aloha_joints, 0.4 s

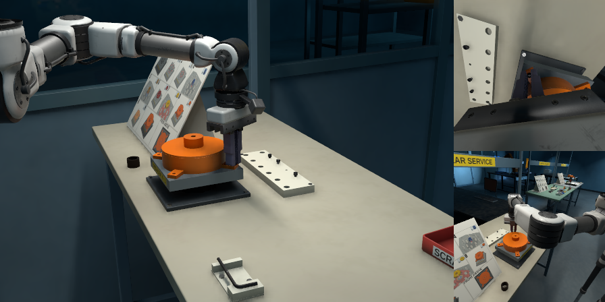R joints -65 96 93 112 -94 -84 17, 697 77 85, 1 -1 -100, -89 -46 0, 9. Torso joints 674. Base. Camera 263 -946 490, 36 87 -33, 92 -39 -3
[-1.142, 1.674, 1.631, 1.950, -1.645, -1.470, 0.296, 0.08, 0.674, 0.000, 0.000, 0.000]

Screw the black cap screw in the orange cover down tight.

[-1.143, 1.654, 1.620, 1.949, -1.626, -1.493, 1.206, 0.00, 0.676, 0.000, 0.000, 0.000]
